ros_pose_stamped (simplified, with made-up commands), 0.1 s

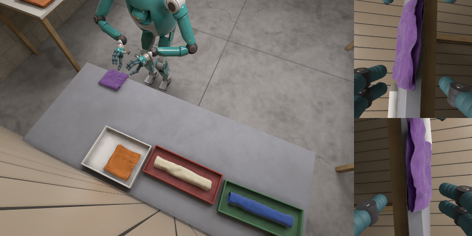R 509 -33 -3, 93 35 -13, 14 -2 99, 61, tips 0 -40 146, 12 39 146, -12 38 146. L 508 84 0, 92 -36 -13, -14 0 -99, 61, tips 0 40 146, 12 -38 146, -12 -39 147. Base. Camera 1178 762 1116, -38 -16 -91, -43 90 2
right_pose: {position: {x: 0.5091, y: -0.0327, z: -0.0034}, orientation: {x: 0.449, y: 0.602, z: 0.557, w: 0.356}}
right_gripper: {position: 0.0613}
right_thumb: {thumb_x: 0.0000, thumb_y: -0.0400, thumb_z: 0.1455}
right_index: {index_x: 0.0115, index_y: 0.0385, index_z: 0.1464}
right_middle: {middle_x: -0.0115, middle_y: 0.0384, middle_z: 0.1463}
left_pose: {position: {x: 0.5083, y: 0.0845, z: -0.0004}, orientation: {x: -0.441, y: 0.610, z: -0.553, w: 0.357}}
left_gripper: {position: 0.0613}
left_thumb: {thumb_x: 0.0000, thumb_y: 0.0399, thumb_z: 0.1456}
left_index: {index_x: 0.0115, index_y: -0.0385, index_z: 0.1463}
left_middle: {middle_x: -0.0115, middle_y: -0.0386, middle_z: 0.1465}
base: {forward: 0.0000, left: 0.0000, turn_left: 0.000}

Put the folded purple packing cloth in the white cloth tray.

right_pose: {position: {x: 0.5190, y: -0.0331, z: -0.0024}, orientation: {x: 0.449, y: 0.602, z: 0.556, w: 0.356}}
right_gripper: {position: 0.0619}
right_thumb: {thumb_x: 0.0000, thumb_y: -0.0403, thumb_z: 0.1456}
right_index: {index_x: 0.0115, index_y: 0.0389, index_z: 0.1464}
left_pose: {position: {x: 0.5172, y: 0.0846, z: 0.0016}, orientation: {x: -0.444, y: 0.608, z: -0.554, w: 0.354}}
left_gripper: {position: 0.0616}
left_thumb: {thumb_x: 0.0000, thumb_y: 0.0396, thumb_z: 0.1456}
left_index: {index_x: 0.0115, index_y: -0.0395, index_z: 0.1463}
left_middle: {middle_x: -0.0115, middle_y: -0.0382, middle_z: 0.1466}
base: {forward: 0.0002, left: 0.0000, turn_left: 0.000}
